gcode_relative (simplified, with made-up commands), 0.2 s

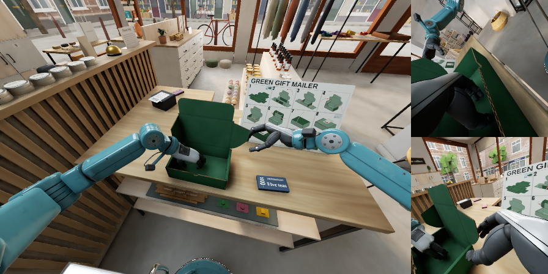R 521 -103 960, -21 79 -57, 97 25 0, 42, tips 15 18 125, 21 75 126, 4 75 126. L 473 113 838, 21 0 -98, -8 100 -2, 41, tips 15 -18 124, 21 -73 125, 4 -75 125. Base. Head 8 45. Camera 162 11 1327, 70 10 -70, 14 -99 0

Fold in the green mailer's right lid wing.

T1 G91 G1 X-20.4 Y10.5 Z-0.5 A0.0 B0.0 C0.0 S42.2
T2 G91 G1 X0.5 Y-0.1 Z-0.1 A0.0 B0.0 C0.0 S42.3
T2 M100 (index) 0.0 -1.1 0.1
